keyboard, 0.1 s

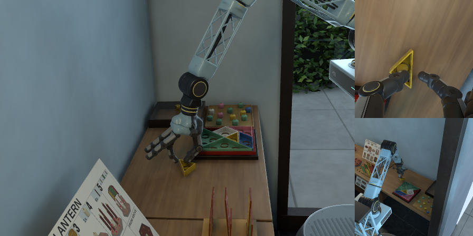R -30 698 1353, -21 98 -4, -96 -21 -17, 16, tips 0 -21 176, 30 125 157, 0 19 178, -30 123 158. Base. Camera 1551, -2 37 93, 100 6 0

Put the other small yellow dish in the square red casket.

> f5 x4 thumb 0 2 -1 middle 0 -3 -1
